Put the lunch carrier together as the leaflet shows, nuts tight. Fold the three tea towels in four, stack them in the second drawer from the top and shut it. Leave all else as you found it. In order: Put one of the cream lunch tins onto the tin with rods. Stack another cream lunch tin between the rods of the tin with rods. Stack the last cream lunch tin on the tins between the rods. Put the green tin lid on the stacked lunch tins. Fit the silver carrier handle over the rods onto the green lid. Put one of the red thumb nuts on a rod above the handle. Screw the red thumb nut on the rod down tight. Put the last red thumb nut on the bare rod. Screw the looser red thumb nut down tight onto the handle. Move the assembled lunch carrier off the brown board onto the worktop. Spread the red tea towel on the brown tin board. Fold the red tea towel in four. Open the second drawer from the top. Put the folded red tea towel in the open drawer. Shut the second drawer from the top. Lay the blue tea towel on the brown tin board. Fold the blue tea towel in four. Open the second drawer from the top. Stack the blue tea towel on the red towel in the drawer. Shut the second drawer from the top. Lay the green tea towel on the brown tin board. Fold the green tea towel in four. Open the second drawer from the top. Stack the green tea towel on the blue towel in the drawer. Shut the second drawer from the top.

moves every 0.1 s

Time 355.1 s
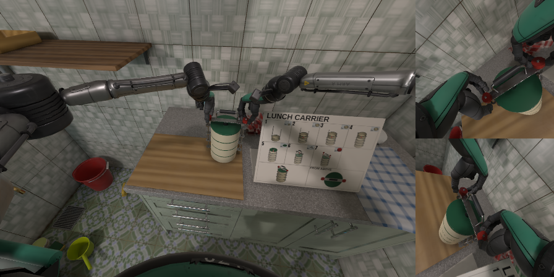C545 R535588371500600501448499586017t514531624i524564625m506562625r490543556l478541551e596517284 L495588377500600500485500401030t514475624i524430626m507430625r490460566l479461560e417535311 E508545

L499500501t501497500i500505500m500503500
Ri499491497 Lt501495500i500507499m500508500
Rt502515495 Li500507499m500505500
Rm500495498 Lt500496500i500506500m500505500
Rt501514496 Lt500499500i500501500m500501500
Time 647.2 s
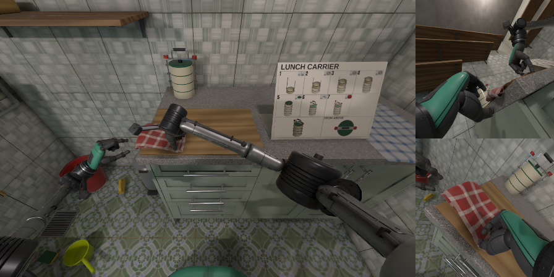C544 R465604355500600500474500597004t515533624i516560626m506543574r490540566l478539560e549567296 L411611359572524565482597484027t515482624i515424626m506456574r490460566l479461559e401585261 E500540

Ri499501499
R502500500
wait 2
Ri500501500
Rt501505499i501496499m500500499r500500499l501500499
Rt501509498i501492498m500500497r500500497l501500497
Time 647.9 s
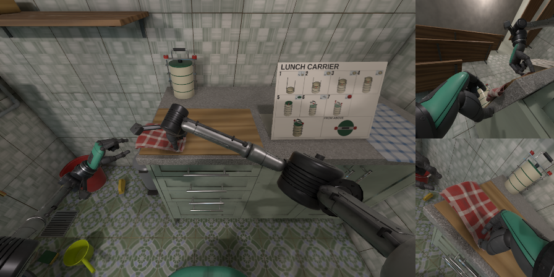C544 R466604355500600500474500597002t515535624i516559625m506544574r490540566l479539559e550567296 L411611359572524565482597484027t515482624i515424626m506456574r490460566l479461559e401585261 E500540

R501500500t501511497i501491497
Rt501507498i501494498m500500497r500500497
R502500500t500502499i500499500m500500497r500500497l501500497
R503499500t500498500i500502501m500500497
R504499501t499497501i499503501m500500497r500500497
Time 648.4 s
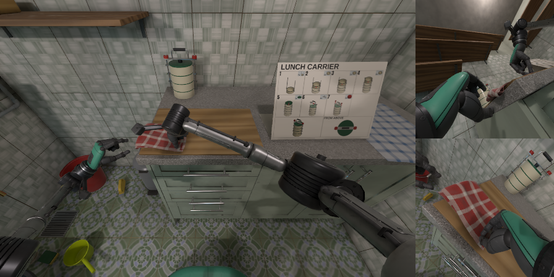C544 R467604355500600500474500597000t516540622i517555623m507544569r491540561l480539555e550568296 L411611359572524565482597484027t515482624i515424626m506456574r490460566l479461559e401585261 E500540

R505500501t499497501i499503501m500500497r500501498l500501499
R505500500t499497501i499503501m500500499r499502500l499501500
R504500500i500503501m500500501r499501501l500501501
Rt500498501m500500503r500500502l500500502
R501499500t500498501i500502501m500500503r500500502l500499502
R501499500m500500503r500500502l500499502
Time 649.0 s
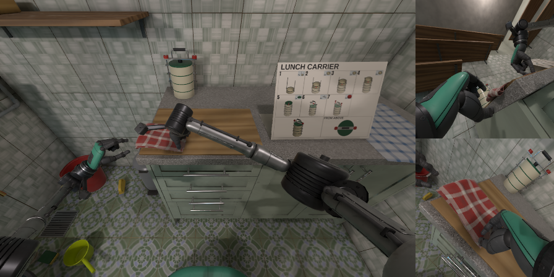C544 R469604355500600500474500597000t515537624i516558625m507544569r490541561l479540555e552568296 L411611359572524565482597484027t515482624i515424626m506456574r490460566l479461559e401585261 E500540

Rr500500502
Rl501500502
Rm500500501
Rr500500501
R500496500t500499500m500500501
R500491500t500498500i499502500m499500502r500500502l500500501
R501483499t500497500i499502500
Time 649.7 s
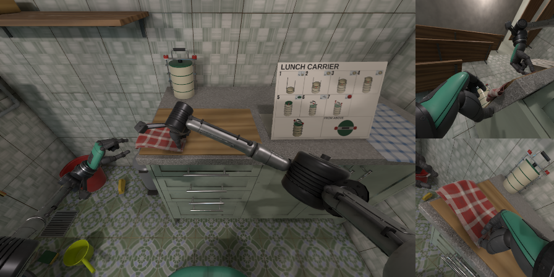C544 R469602356500600500474500597001t515535624i516559625m507544573r490541565l479539558e552567296 L411611359572524565482597484027t515482624i515424626m506456574r490460566l479461559e401585261 E500540

R503478497t500496500i499503500l500500501
R509480491503501501500m500500501
R516486484507502502500t500497500i500503500e524502498
R523492478509503502500t500497500i499504500
R528496473510503502500
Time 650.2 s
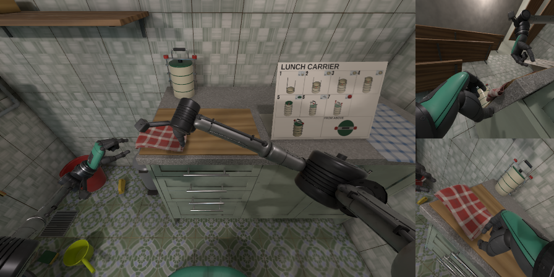C544 R475593350498600509477491597008t515530624i515563625m506544574r490541566l479539559e561567295 L411611359572524565482597484027t515482624i515424626m506456574r490460566l479461559e401585261 E500540

R529499471511503502500t500496500i499504500
R529500471511503502500i500503500
R529502472512503502500t500496500i500504500
R529505473512503502500
R529511475512501503500t501496500i500504500
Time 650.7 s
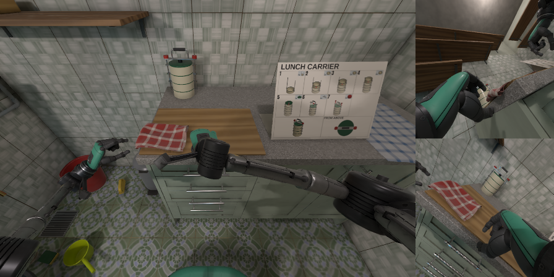C544 R491593335494595531483468593015t515526624i515568625m506544575r490541566l479539559e581573285 L411611359572524565482597484027t515482624i515424626m506456574r490460566l479461559e401585261 E500540

R528517478513499503500e539503471
R527523482513498503500t500496500i500504500e538500469
R526527484513498503500e535500467
R525529486513497503500t500496500i500504500
R524529487513497503500
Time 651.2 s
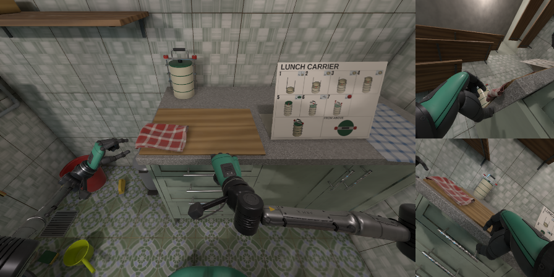C544 R503604327488585551483448584021t515521624i515572625m506544574r490541566l479539559e600574268 L411611359572524565482597484027t515482624i515424626m506456574r490460566l479461559e401585261 E500540

R521529489513497502500t500496500i500504500
R517530491513497502500
R513534495511497503500t500497500i500503500
R509537499509496503500t500497500i500502500e499505493
R505538502508496502500i500502500
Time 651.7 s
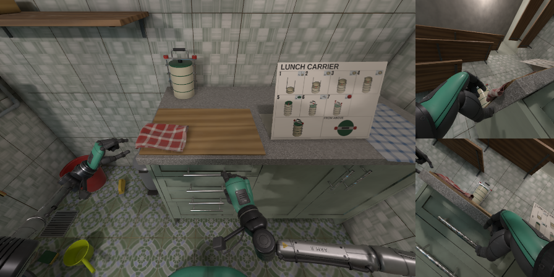C544 R513622323480570568481429568029t515516624i515577625m506544574r490541566l479539559e605575257 L411611359572524565482597484027t515482624i515424626m506456574r490460566l479461559e401585261 E500540

R502538504507496502500
R500535505506497502500i500501500
R500528505505497502500
R500519502504498501500
R500511501
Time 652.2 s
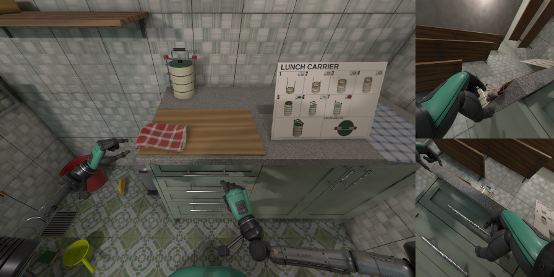C544 R513639325473562574479422559031t515515624i515579625m506544574r490541566l479539559e600582257 L411611359572524565482597484027t515482624i515424626m506456574r490460566l479461559e401585261 E500540

R500505501501500500500
hold
hold
hold
R501499500
R502499500 L501500500 B500501500
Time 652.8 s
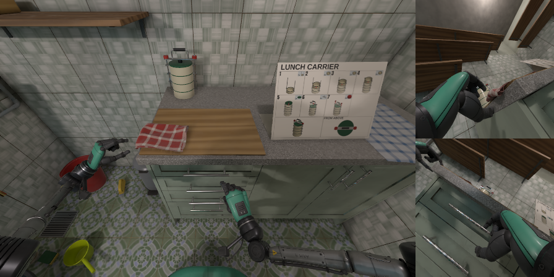C544 R513640326473561574479421558031t515515624i515579625m506544574r490541566l479539559e599582257 L411611359572524565482597484027t515482624i515424626m506456574r490460566l479461559e401585261 E500540

R503500500 L503500500 B500503500
R504500500 L504500500 B500504500
R504500500 L504500500 B500505500
R506499500 L505500500 B499506500
R508500501 L507499500 B499508500
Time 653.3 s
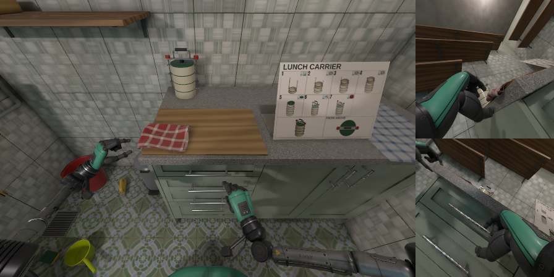C544 R516640326474561574479421558031t515515624i515579625m506544574r490541566l479539559e601581257 L413611359572524565482597484027t515482624i515424626m506456574r490460566l479461559e401586260 E500540

R509500500 L509499499 B500509500
R509499500 L509500499 B500510500
R510500501 L510500500 B500511499
R512500501e506493502 L512499501 B500512499
R512500500 L513500500 B500512500
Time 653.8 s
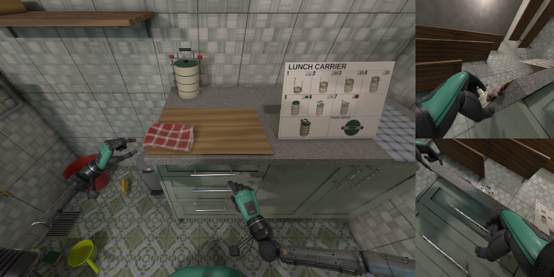C544 R522640326473561574479421558031t515515624i515579625m506544574r490541566l479539559e604579256 L419611359572524565482597484027t515482624i515424626m506456574r490460566l479461559e402588257 E500540

R513500500 L513500500 B499513500
R514499500 L514499499 B499514500
R515499500 L514499499 B499515499
R515499501 L514500500 B500516500
R515500501 L516500500 B500517500
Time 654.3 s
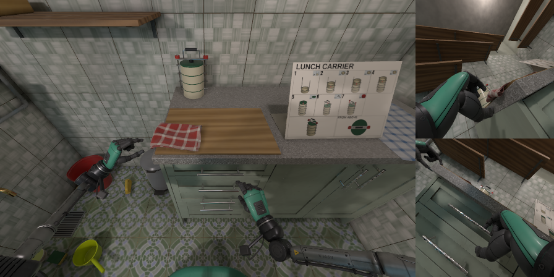C544 R529640326473561574479421558031t515515624i515579625m506544574r490541566l479539559e607575255 L426611359572524565482597484027t515482624i515424626m506456574r490460566l479461559e403590254 E500540

R515500501 L516500500 B500517500
R516500501 L516499500 B499517499
R517500501 L516499500 B499517499
R517500500500499500500 L517500499 B499517500
R517500500 L516500500 B500517500
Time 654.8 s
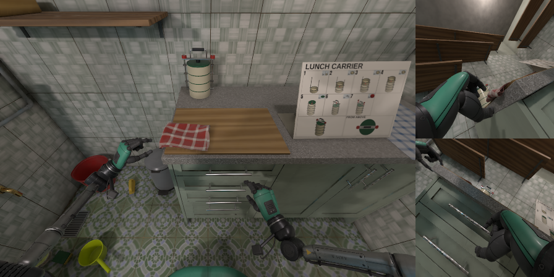C544 R538640327473562574479421558031t515515624i515579625m506544574r490541566l479539559e611571253 L436611359572524565481597484027t515482624i515424626m506456574r490460566l479461559e406592252 E500540

R517500501 L516499501500499499500 B500517500
R516500501 L516499501 B499516499
R516500501 L516500500 B499516499
R516499500 L515499499 B500516500
R515499500 L514499500 B500516500
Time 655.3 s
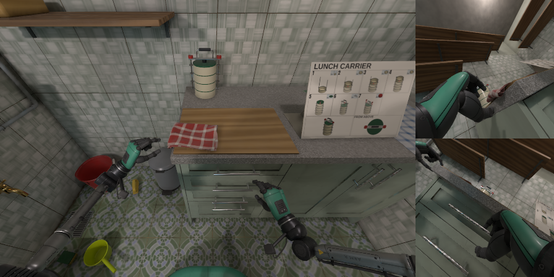C544 R547640327473562574479421558031t515515624i515579625m506544574r490541566l479539559e614567251 L444611360572524565482597484027t515482624i515424626m506456574r490460566l479461559e408594250 E500540

R514500501 L514500501e508505498 B499515500
R514500501 L514500500 B499514499
R514500500 L513499499 B500513500
R513500500 L513499499 B500513500
R511500501 L512500500 B500512500
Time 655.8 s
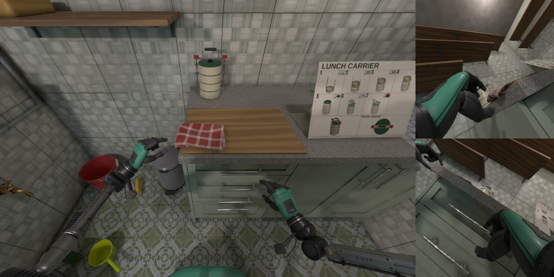C544 R554640327473562574479421558031t515515624i515579625m506544574r490541566l479539559e616564250 L452611360572524565482597484027t515482624i515424626m506456574r490460566l479461559e411596249 E500540

R510500501 L510500501 B499511499
R509500500 L508500500 B499509500
R508500500 L508499499 B500508500
R507500500 L508499499 B500507500
R506500501 L507500501 B500507499
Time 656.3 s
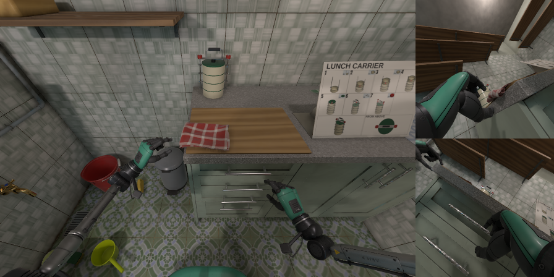C544 R558640327473562574479421558031t515515624i515579625m506544574r490541566l479539559e617563249 L456611360572524565482597484027t515482624i515424626m506456574r490460566l479461559e412597249 E500540

R505500500 L504500501 B500505500
R504499500 L503499500 B500504500
hold
hold
hold
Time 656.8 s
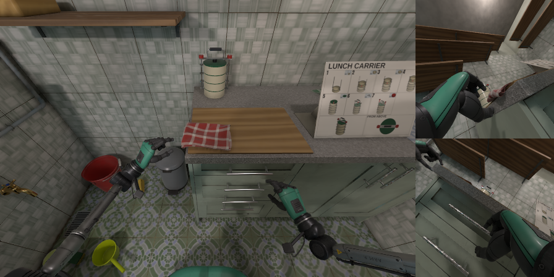C544 R560640328473562574479421558031t515515624i515579625m506544574r490541566l479539559e617562249 L457611360572524565482597484027t515482624i515424626m506456574r490460566l479461559e413597249 E500540

hold
R500500500 L500500500
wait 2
R500499500 L500499500
hold
Re503501499 L500499500e496506498
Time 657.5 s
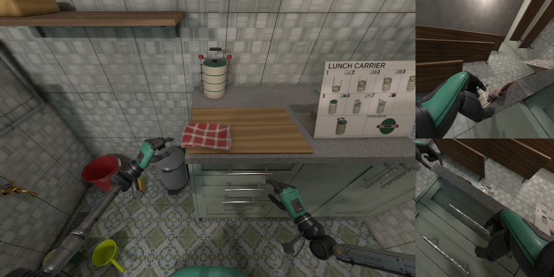C544 R560640328473562574479421558031t515515624i515579625m506544574r490541566l479539559e617562248 L457611360572524565482597484027t515482624i515424626m506456574r490460566l479461559e413597249 E500540

R500499500e505503498 Le494512496
Re507504497 L500500500e493515495
Re507503497 L499497500e492515495
Re507504497 Le491517495
Re507505497 Le491519496
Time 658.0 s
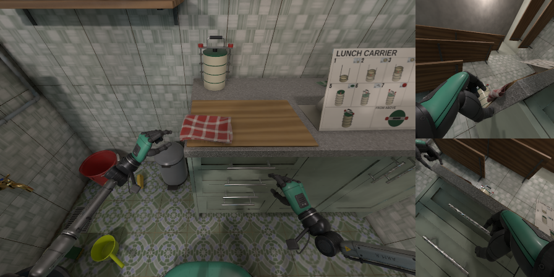C545 R560631325473562574479421558031t515515624i515579625m506544574r490541566l479539559e620556244 L457602357572524565482597484027t515482624i515424626m506456574r490460566l479461559e409596244 E500540

Re507505496 L500498500e491519497
Re507505496 Le491518497
Re506505497 Le491518498
Re505505497 L500499499e491517498
Re504504497 L500500499e492516499
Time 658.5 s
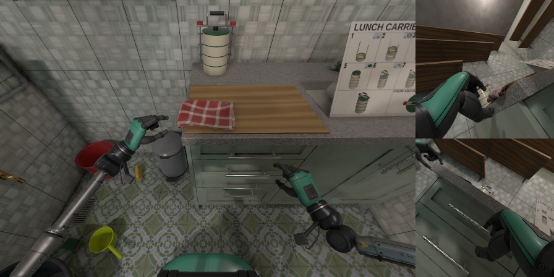C548 R560618320473562574479421558031t515515624i515579625m506544574r490541566l479539559e624546238 L457589352572524565482597484027t515482624i515424626m506456574r490460566l479461559e404593238 E500540

R500500500e503504498 Le493513500
Re502503499 Le495511500
Re502502499 L500500500e497508500
Le498505500
hold
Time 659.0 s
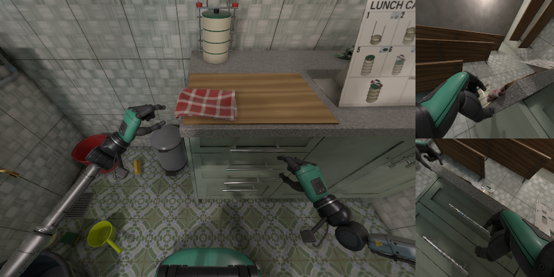C550 R560611317473562574479421558031t515515624i515579625m506544574r490541566l479539559e625540234 L457582349572524565482597484027t515482624i515424626m506456574r490460566l479461559e401591234 E500540

hold
hold
Rt500498501i500502501m500500501
Rt500492501i501509501m500501513r500498505l500499502
Rt500483501i503517501m499512534r499503529l502496514
Rt500478499i505523499m498542547r496530552l499512540
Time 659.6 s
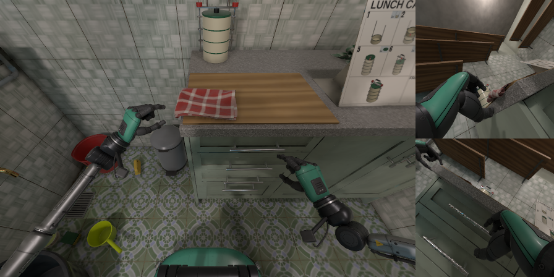C550 R560611317473562574479421558043t515507625i516587626m506544589r490538574l479537563e625540234 L457582349572524565482597484027t515482624i515424626m506456574r490460566l479461559e401591235 E500540

Rt500480498i505516499m498554537r496556550l494546546
Ri503510498m499546517r496562527l491567527
Rm500527503r501536506l492555504
Rm500513499r502517498l499525494
Rr502507498l500508496
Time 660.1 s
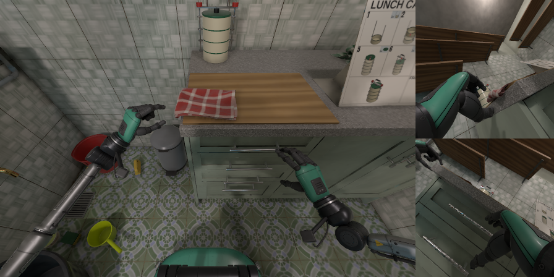C550 R560611317473562574479421558096t515488623i521605624m504603626r487601623l471602604e625540234 L457582349572524565482597484027t515482624i515424626m506456574r490460566l479461559e401591235 E500540

Rr500506499
Rm500501500l500502499
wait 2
Rt500502501i500498501m500498500r500497500l500498501
R500501500t500501500i500499500m500499500r500499500l500499500
R499503500500501500500t500502501i500498501m500497500r500497500l500499501
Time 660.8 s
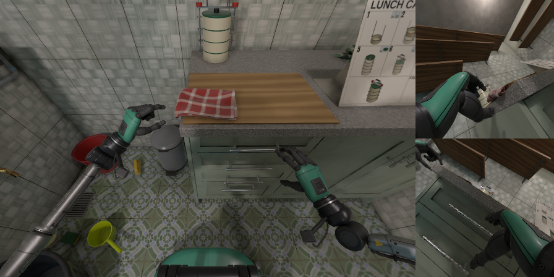C550 R560611317473562574479421558096t515488623i521604625m504605625r487605622l472603603e625540234 L457582349572524565482597484027t515482624i515424626m506456574r490460566l479461559e401591235 E500540

R497506501501502500500
R495508501501503500500t500504501i500497500m500497500
R494510501501504500500t500505501i500497501m500499500r500497500l500497502
R494511501501504500500t500509502i500495501m500498500r500495500l500495502
R494512501501504500500t500504500i500497500m500495500r500496500l500499501
